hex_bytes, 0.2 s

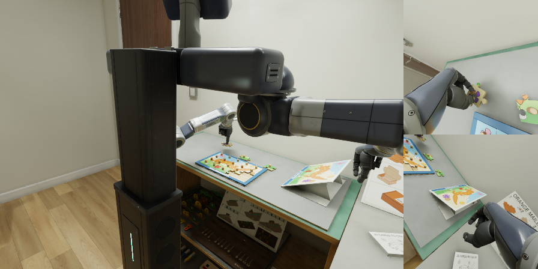R 518 329 612, 1 100 4, 30 -4 95, 12, tips 15 28 125, 15 66 126, 6 44 74, -10 40 66, -21 39 60. L 167 437 1184, 0 100 4, -9 4 -100, 0, tips 15 -38 124, 16 -59 125, 6 -44 67, -10 -40 59, -21 -41 54. Base. Camera 518, 1 32 95, 100 -4 0

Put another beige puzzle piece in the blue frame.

800800800800800800E0680080080080080080080080080080080080080080080086493C7E4804816B2BFFF8008008008008008008017FF7EA8017F37E38007FC7F1800800800
